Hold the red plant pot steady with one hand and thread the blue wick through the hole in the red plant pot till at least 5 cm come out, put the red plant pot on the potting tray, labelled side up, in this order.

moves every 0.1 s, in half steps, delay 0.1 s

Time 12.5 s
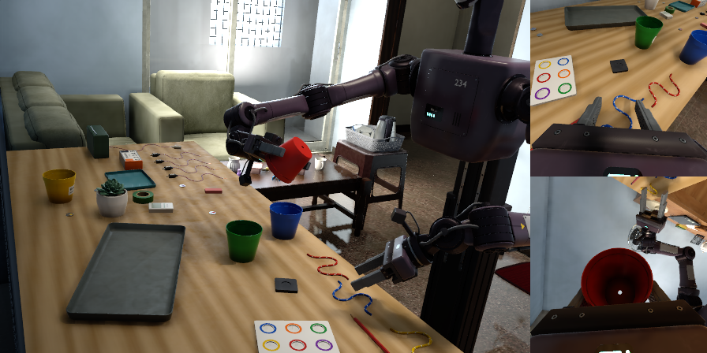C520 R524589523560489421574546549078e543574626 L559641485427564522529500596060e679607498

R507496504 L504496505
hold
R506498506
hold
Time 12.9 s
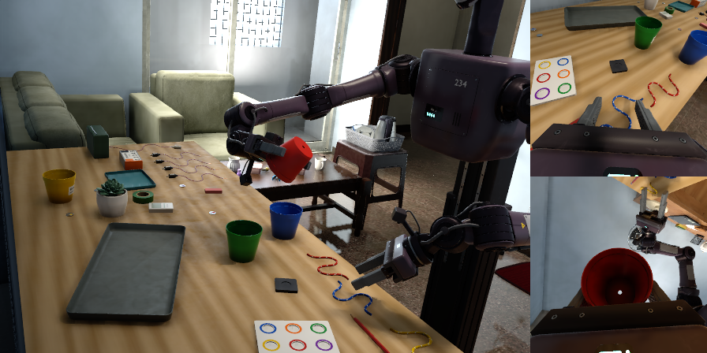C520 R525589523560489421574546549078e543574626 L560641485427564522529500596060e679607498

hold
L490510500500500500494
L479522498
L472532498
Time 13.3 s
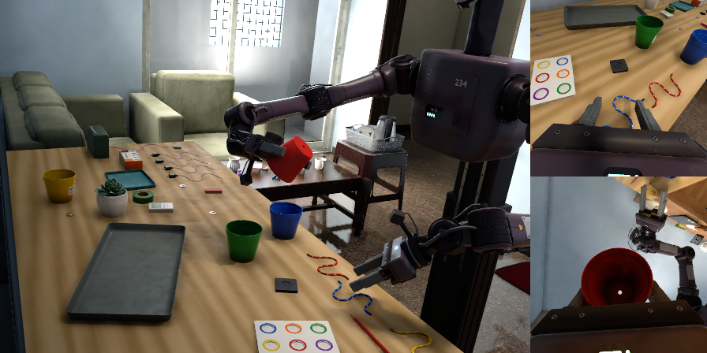C520 R525589524560489421574546549078e543574627 L558643485427564522529500596060e678607498

L468538498
L477532499500500500494
L489524502
L497518505499498502494
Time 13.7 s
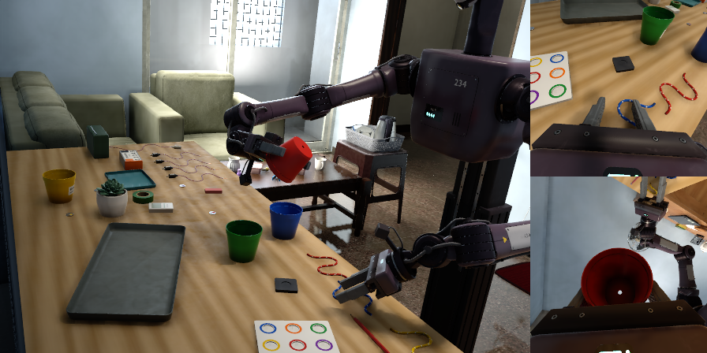C520 R524589523560489421574546549078e543574627 L552650484427564522529499596048e672608498

L499514504
L501508503500500500494
L500502500
L500500500500500500494
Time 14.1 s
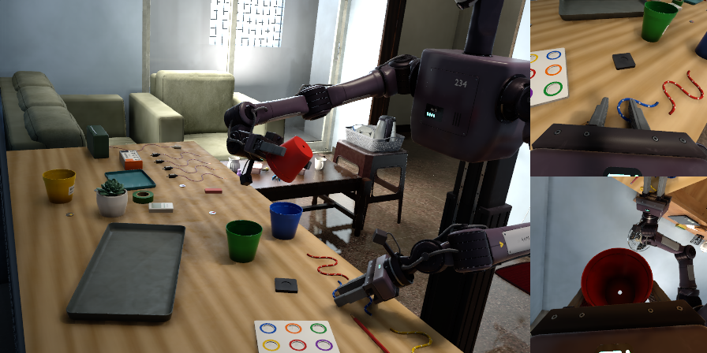C520 R525589524560489421574546549078e543574627 L552653485426564522528500596036e672609499

hold
L501500503498500499494
hold
L502500504500500500494
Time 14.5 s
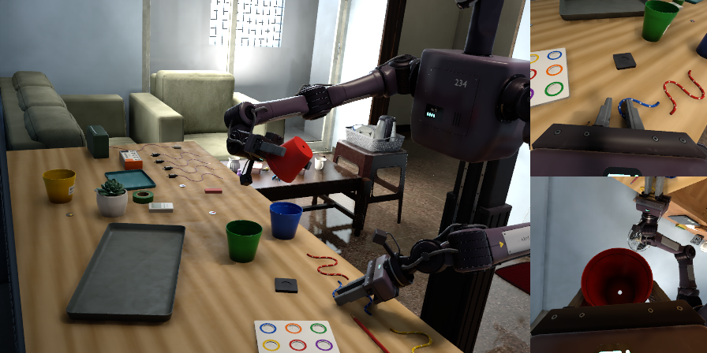C520 R525589523560489421574546549078e543574627 L551653484427564521528500596023e671609499

hold
L502500501500500500494
hold
L502500501500500500496
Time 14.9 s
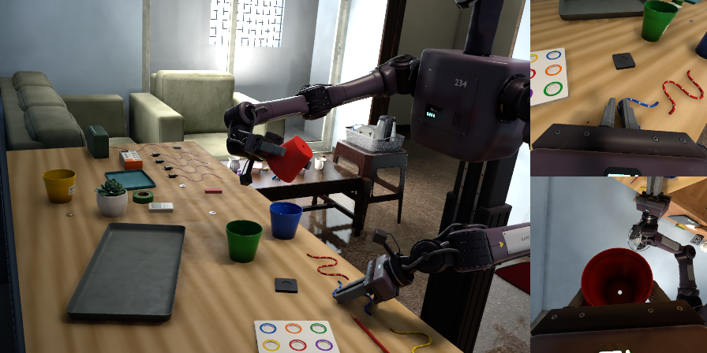C520 R525589524560489421574546549078e543574627 L552653485426564522529500596011e672609499

hold
L501500503500500500497
hold
L501500503
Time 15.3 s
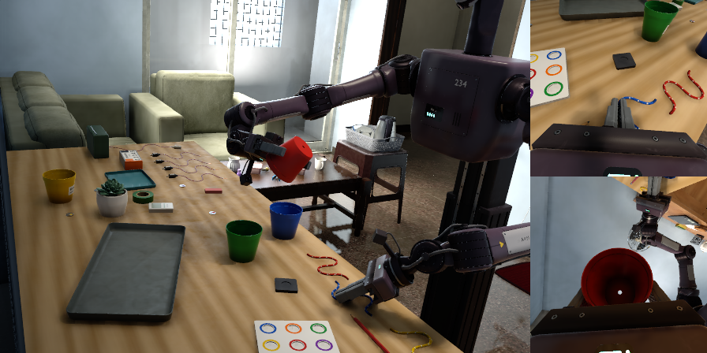C520 R525589524560489421574546549078e543574627 L552653484426564522528500596003e672609499

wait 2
L501484503500500500504
L501466503
L502442501e490492490
R505496503 L502422501e486490488
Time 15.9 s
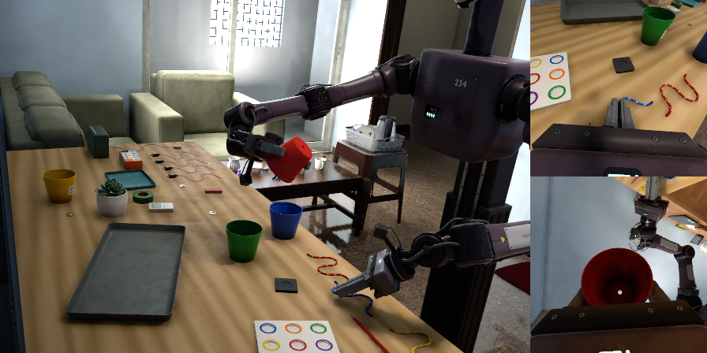C520 R524589523560489421574546549078e543574627 L551649484427564522528500596003e672608498

L499406504500502500500e482482480
L499394504e477476473
L502390508500502500500
L501390513e480454455
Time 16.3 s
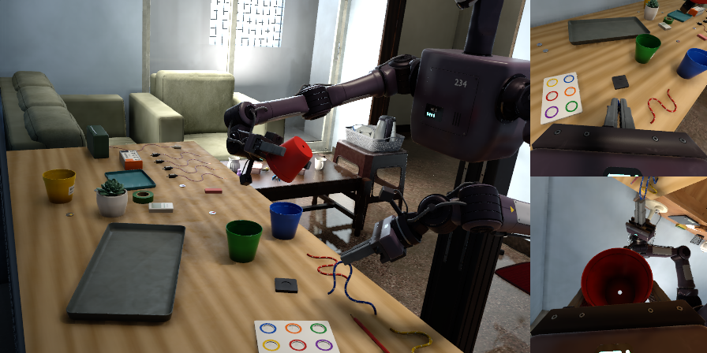C520 R524589523560489421574546549078e543574627 L551627485427564522529500596003e670605494

L499392523500502500500e487436445
L498394532e487428445
L495398543500502500500e482428452
L494402552e478428458
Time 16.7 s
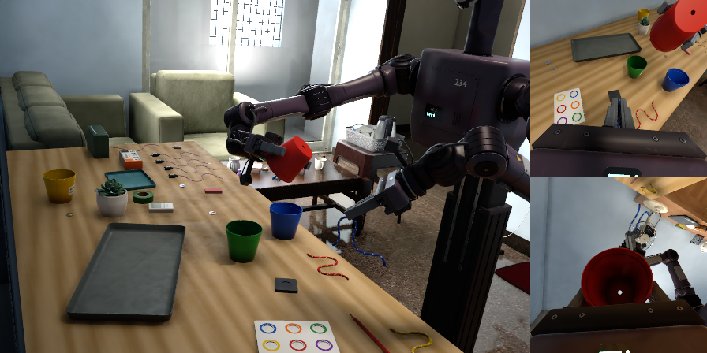C520 R525588523560489421574546549078e543574627 L551603490427564522530500595003e668592483

L495402557500502500500e473428465
L494404559502504501500e467428470
L494406559e462426477
L494406559500502500500e459422482
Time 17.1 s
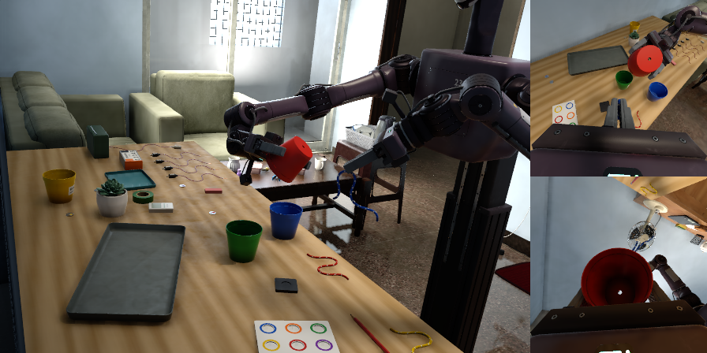C520 R524589523560489421574546549078e543574627 L549582502427564524531500595003e663576475

L493406560e455418489
L493410560500502500500e458420494
L486424553e458426501
L475444544e461438505
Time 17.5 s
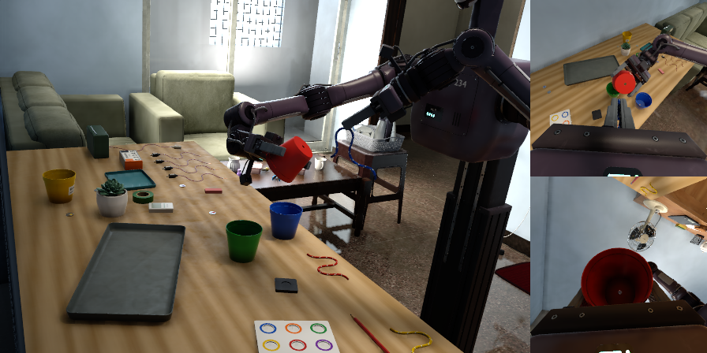C520 R524589524560489421574546549078e543574627 L547563515428564525532500595003e655558472

L466470532e463454511
L464490521
L467498514
L473504511
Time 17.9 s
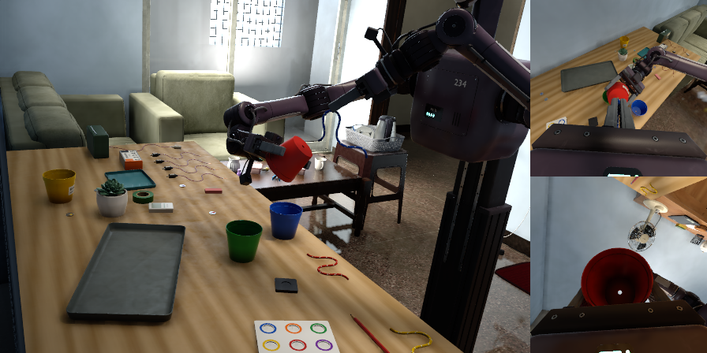C520 R524588524560489421574546549078e543574627 L539557521428565525533500595003e647548474

L487500508
hold
hold
hold
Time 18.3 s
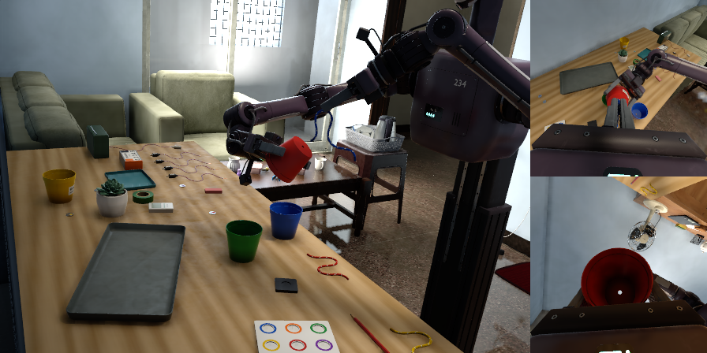C520 R524589524560489421574546549078e543574627 L536558522428564525532500595003e643548475

L502500501
hold
L502500501
L502500501
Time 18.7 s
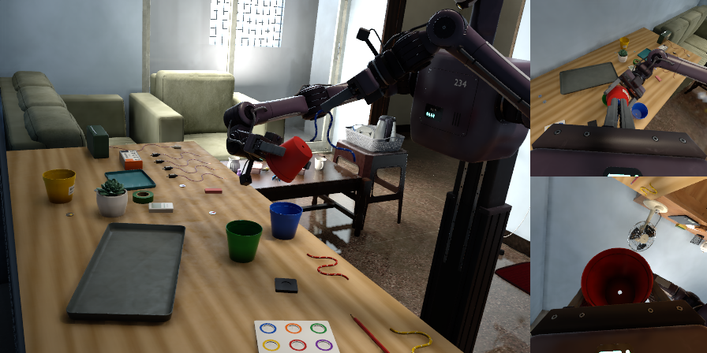C520 R524589524560489421574546549078e543574627 L536558522428564525532500595003e643548475

hold
hold
hold
hold
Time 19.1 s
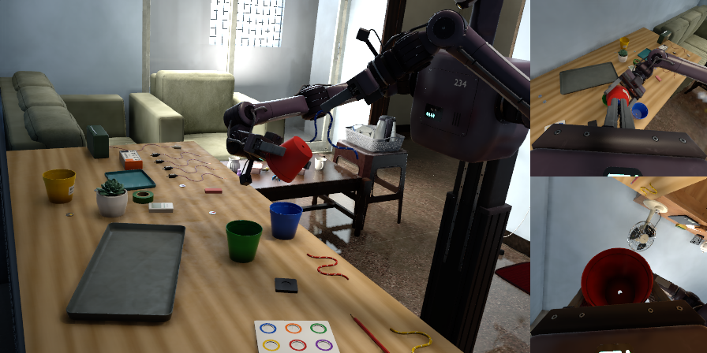C520 R524588524560489421574546549078e543574627 L536558522428564525532500595003e643548475

hold
hold
R506498502499500497500 L501500503
R508498503498500492500 L499502504
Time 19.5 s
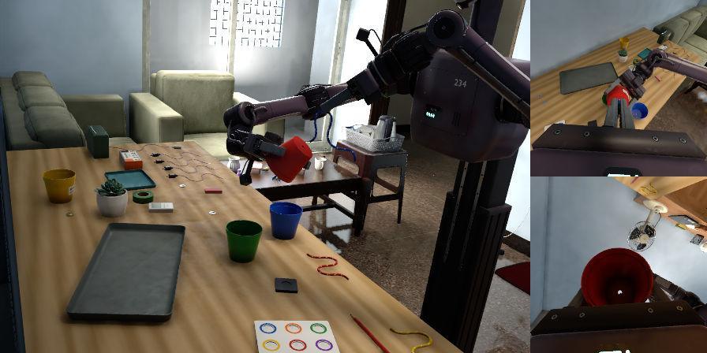C520 R524588524560488421574546549078e543574627 L536558522428564525532500595003e643548475

R509498501496500488500 L497504505
R509500501495500487500 L497504505
R509500501495500489500 L497504505
R509498501496500492500 L498504503
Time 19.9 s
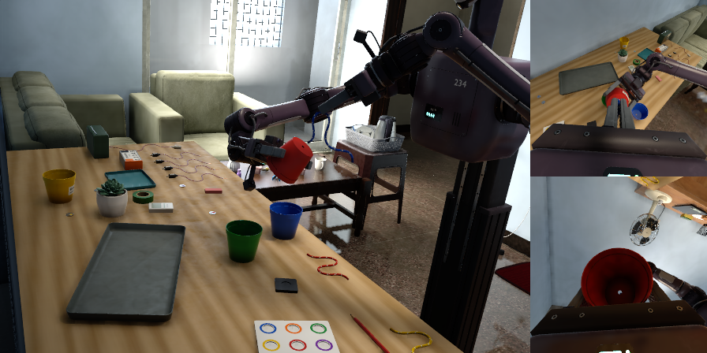C520 R525589523558481421578540548078e544576626 L535559523428564525533500595003e643548475

L498502503
L498502503
L498502503
L499502504
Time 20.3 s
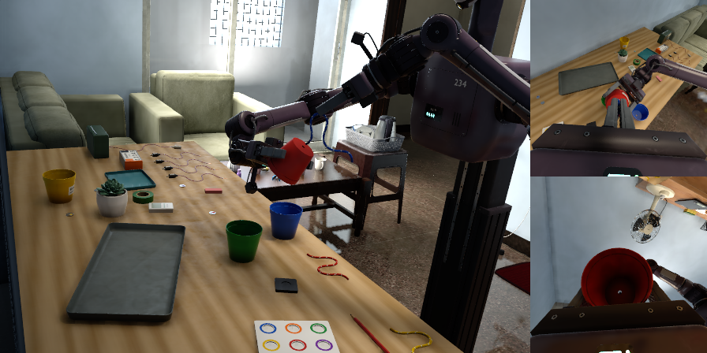C520 R525589523558478421579539547078e545577625 L534560523428564525532500595003e642549475

hold
hold
hold
hold
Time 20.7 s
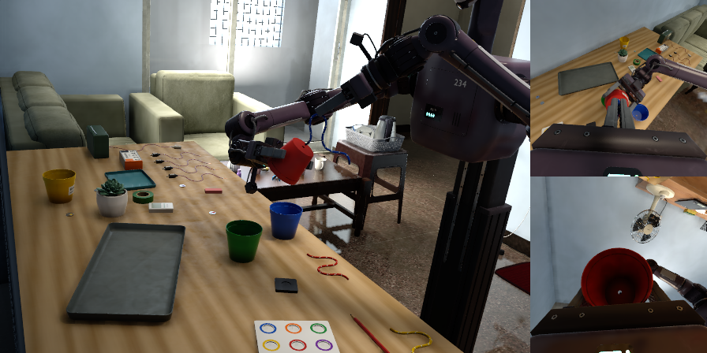C520 R525589523558478421579539547078e545577625 L533560523428564525532500595003e642549476

hold
L503496502
hold
hold
hold
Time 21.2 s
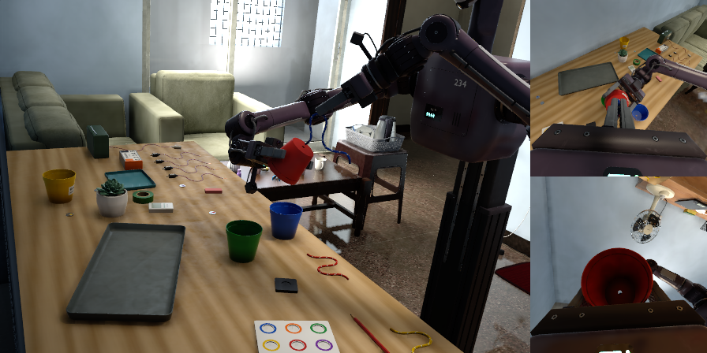C520 R525589523558478421579539547078e545577625 L533560523428564525532500595003e642549476

L501502503
L499504502
L499506502
L498506503
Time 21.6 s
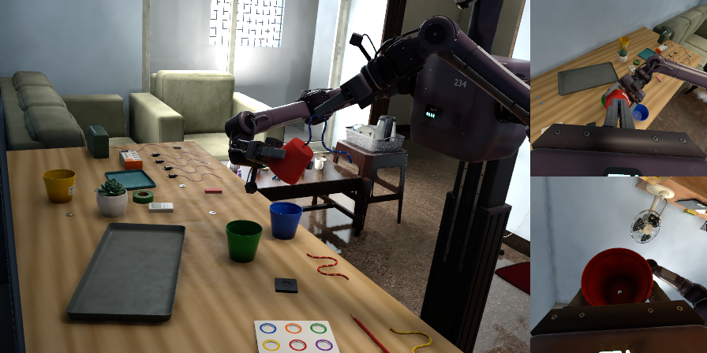C520 R525589523558478421579539547078e545577625 L533561523428564525532500595003e641549476

L498506503
L498504503
L498504503
L498506503
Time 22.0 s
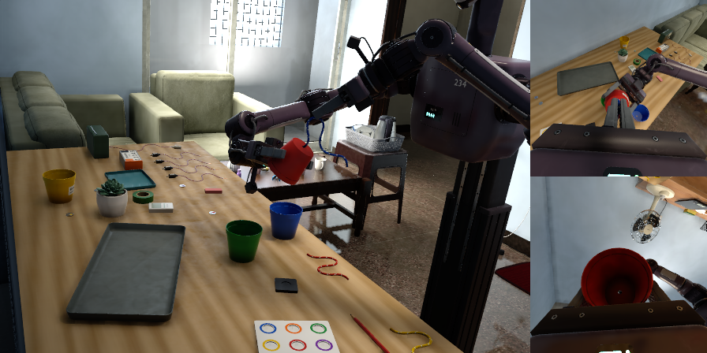C520 R525589523558478421579539547078e545577625 L532562524428564525533500595003e641550476

L498508503
L498508503
L502510504
L506512502
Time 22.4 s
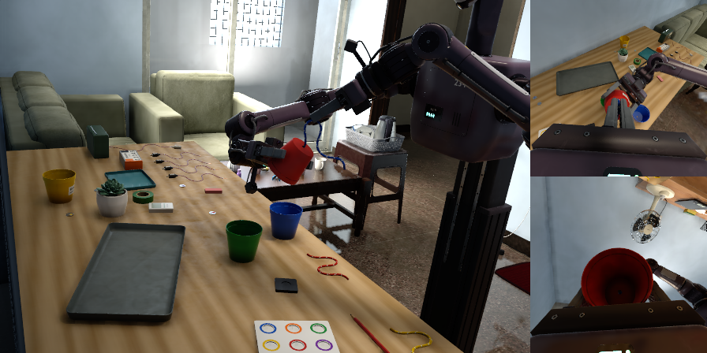C520 R525589523558478421579539547078e545577625 L531565524428564525532500595003e640550476

L511514498
L516516498
L516518498
L513520499
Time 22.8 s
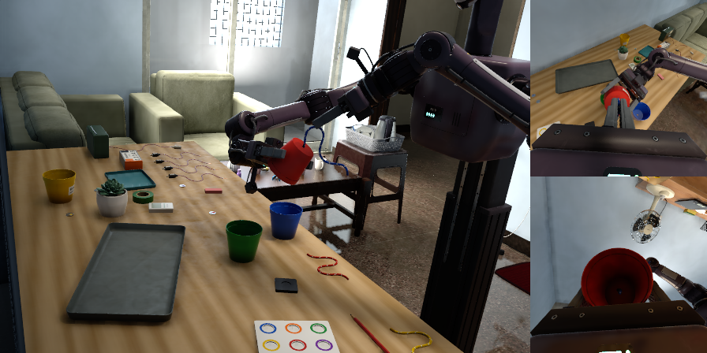C520 R525589523558478421579539547078e545577625 L533568524428564525532500595003e643553475

L509522501
L504524501
L500522500
L498520503
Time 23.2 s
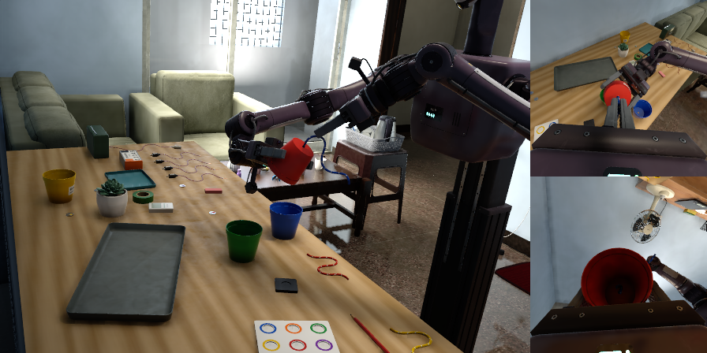C520 R525589523558478421579539547078e545577625 L534574523428564525532500595003e645555474

L491518506
L486512507
L484510509
L484510509
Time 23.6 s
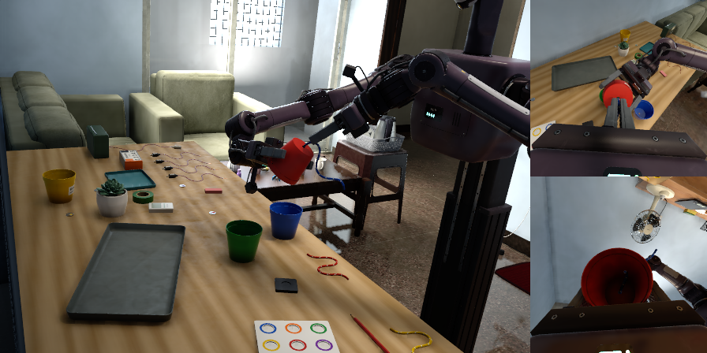C520 R525589523558478421579539547078e545577625 L531577524428564525532500595003e644557475

L488508507
L494506506
L497504505
L498504503
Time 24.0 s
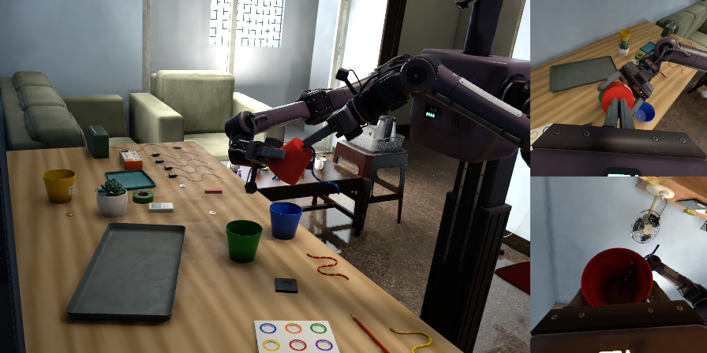C520 R525589523558478421579539547078e545577625 L529580526428564525533500595003e642558476

hold
hold
hold
hold
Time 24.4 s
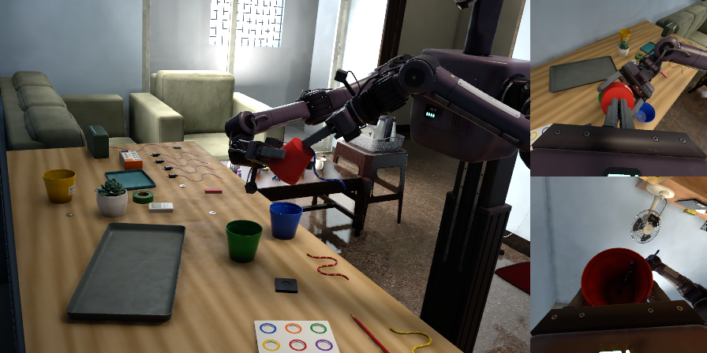C520 R525589523558478421579539547078e545577625 L528580526428564525533500595003e641558476

hold
hold
hold
hold
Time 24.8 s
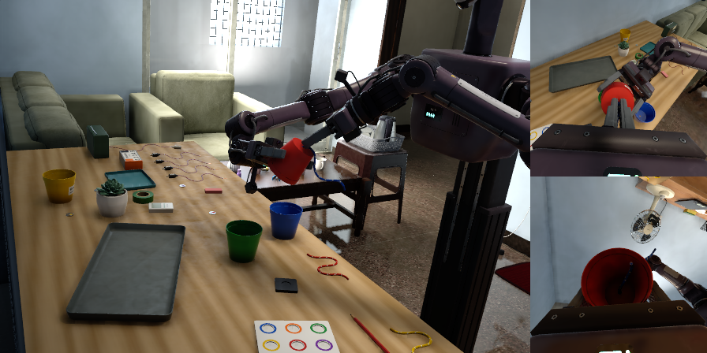C520 R525589523558478421579539547078e545577625 L528580526428564525532500595003e641558476

hold
hold
hold
hold
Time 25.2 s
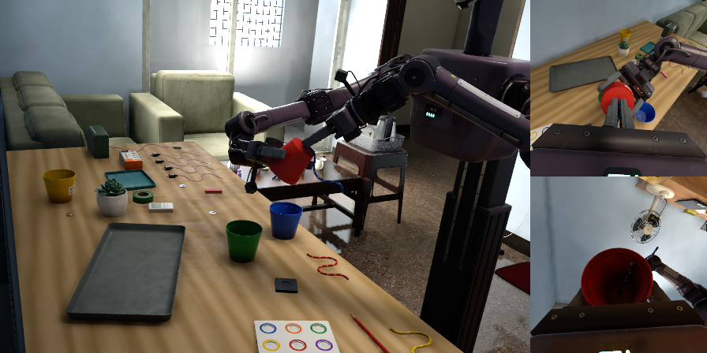C520 R525589523558478421579539547078e545577625 L528580526428564525532500595003e641558476

hold
hold
hold
hold
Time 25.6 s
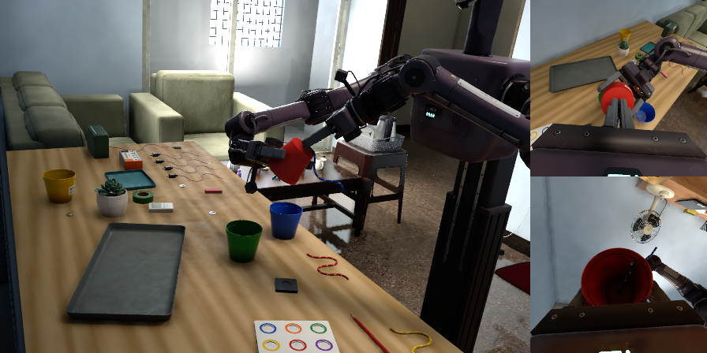C520 R525589523558478421579539547078e545577625 L528580526428564525532500595003e641558476

hold
B501500499
B505501498
R503498502501500498500 B509502496
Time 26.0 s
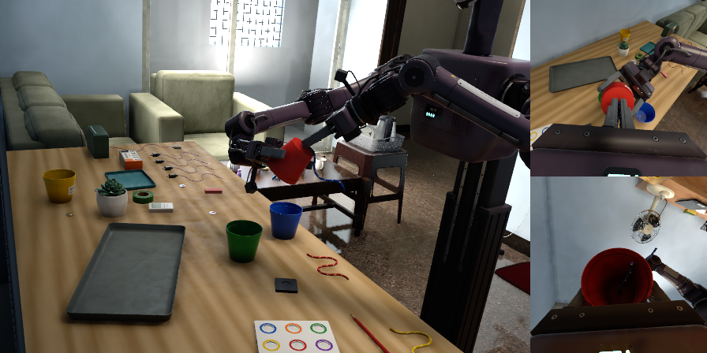C520 R525589523558478421579539547078e545577625 L528580526428564525533500595003e641558476

B514503494
B519503492
B523504490
B526505488
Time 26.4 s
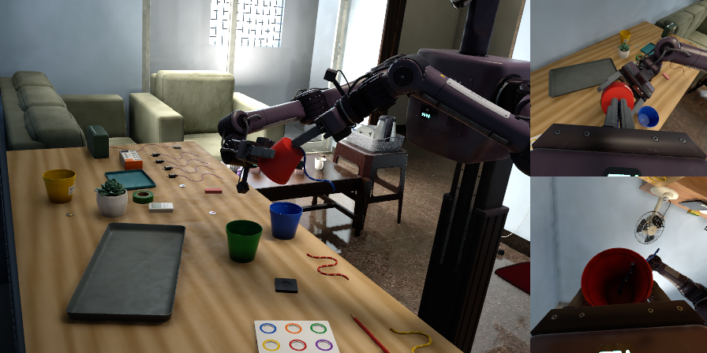C520 R518589521556478420580538546078e541577623 L521580524428564527535500594003e634558473

R506496502 B530506487
B534506486
B536506484
B539507483
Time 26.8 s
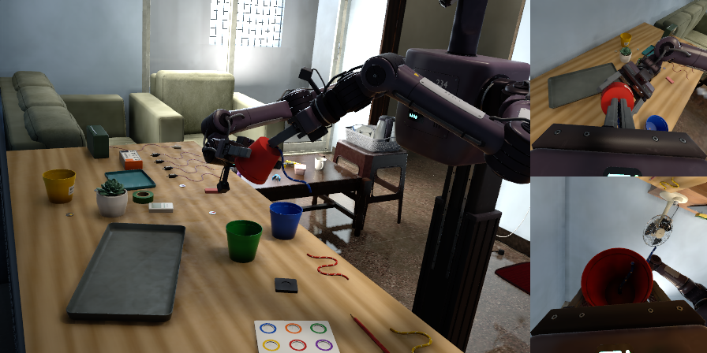C520 R504589518553479418582538542078e531577619 L507580520429564530539500592003e619558465

B541508482
B544508481
B545508480
B546508480
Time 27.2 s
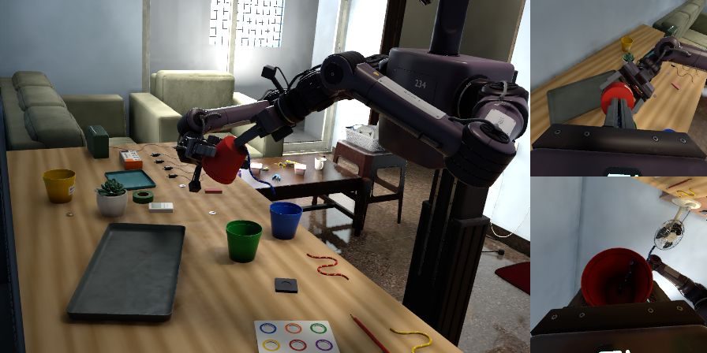C520 R485589514548478415584538538078e518577614 L488580516431564534544500590003e597558455

B546508480
B546508480
B545508480
B545508480
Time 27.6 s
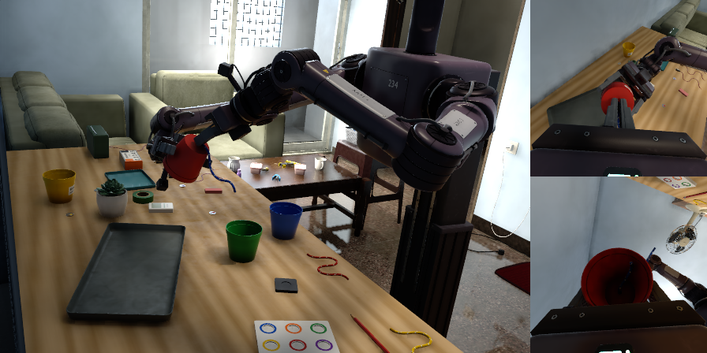C520 R463589512542478412587538532078e503577609 L466580514433564538549500587003e572558445

B544507480
B542507481
B539507483
B536507484
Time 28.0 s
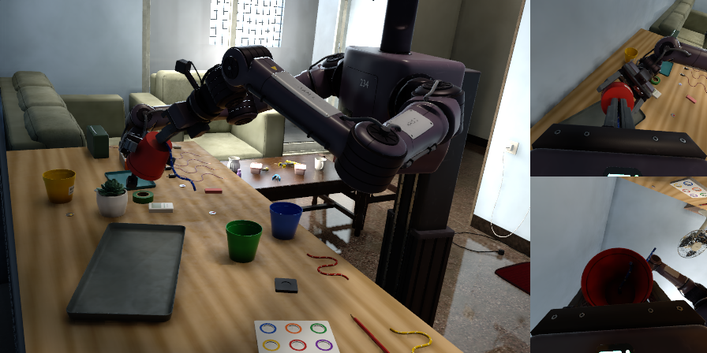C520 R443589511537478410588538527078e489578606 L446580513436564542555500584003e547558438

B534506485
B531505487
B527505489
B522504490
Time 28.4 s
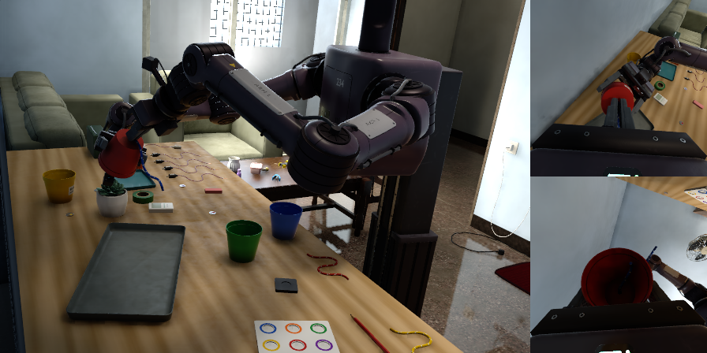C520 R428589511533478408589538523078e477578603 L431580512438564545558500581003e527558433

B518504491
B514503494
B510502496
B506501498
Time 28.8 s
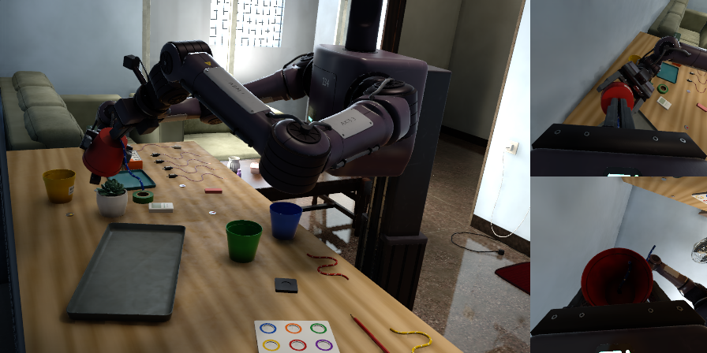C520 R420589511531478407590538521078e471578602 L423580513439564546560500580003e517558431

hold
hold
hold
R511500498506498499500 L507502497500504500500
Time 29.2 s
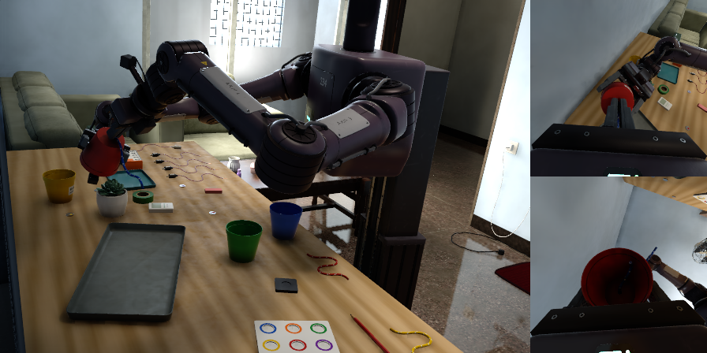C520 R419589511530478407590538521078e469578602 L423580513439564546560500580003e515558430

R515506496511496498500 L511508491500510500500
R522510493516496498500e500500510 L519512486500516500500
R529512489519494496500e501502513 L526514484500518500500
R536516486525492495500e496494507 L531516482500520500500
